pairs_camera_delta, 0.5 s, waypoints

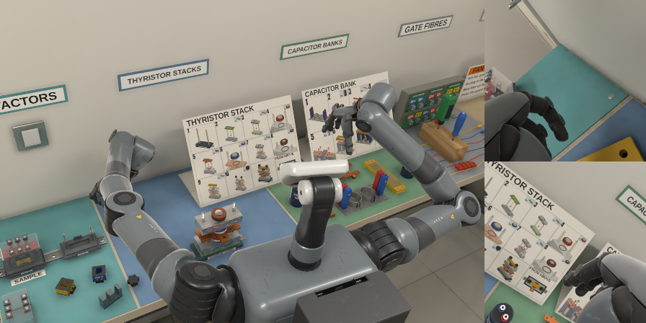R 286 -67 1416, -7 78 62, -39 -59 70, 96, tips 17 -13 122, 29 106 123, 6 107 125, -18 107 121. L -422 133 1531, -7 78 62, 90 -22 38, 22, tips 17 -19 108, 26 -73 109, 6 -44 75, -13 -40 67. Base. Camera 1126, 7 -78 -62

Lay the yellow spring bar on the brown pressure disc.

R: position x=+0 y=+0 z=+0 | L: position x=-3 y=+34 z=+27 rotation rx=+0.1 ry=+0.0 rz=+0.1 grip=+1 thumb thumb_x=+0 thumb_y=+1 thumb_z=+0 index index_x=+0 index_y=+0 index_z=+0 middle middle_x=+0 middle_y=+0 middle_z=+0 ring ring_x=+0 ring_y=+0 ring_z=-1 | base forward=+0 left=+0 turn_left=+0.0
